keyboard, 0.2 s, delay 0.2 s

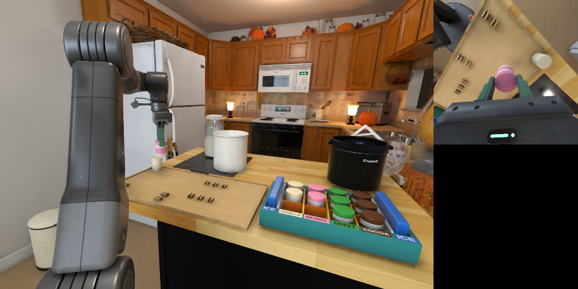R -216 173 805, 0 100 0, -36 0 93, 46. Base. Camera 337, 0 22 98, 100 -2 0

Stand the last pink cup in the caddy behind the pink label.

> d41 s26 x3
